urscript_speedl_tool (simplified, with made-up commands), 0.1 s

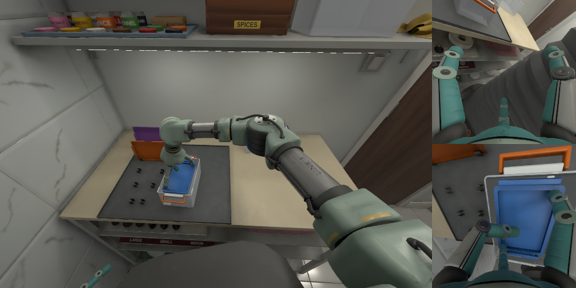R -182 533 436, -19 97 15, 76 24 -61, 112, tips 0 21 121, 73 43 145, -76 41 144. L -240 527 36, 69 32 64, 44 -90 -2, 142, tips 0 82 147, 71 -41 147, -71 -41 147. Base. Camera 639, 0 67 74, 100 0 0

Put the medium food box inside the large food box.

right: speedl(in_tool([-0.002, 0.016, 0.006, 0.02, 0.03, -0.10]), a=5)
right: rq_move(0)
right: set_thumb([0.000, 0.000, 0.000])
right: set_index([0.000, 0.000, 0.000])
right: set_middle([0.000, 0.000, 0.000])
left: speedl(in_tool([0.000, 0.000, 0.000, 0.00, 0.00, 0.00]), a=5)
left: rq_move(0)
left: set_thumb([0.000, 0.000, 0.000])
left: set_index([0.000, 0.000, 0.000])
left: set_middle([0.000, 0.000, 0.000])
set_base([0.000, 0.000, 0.00])
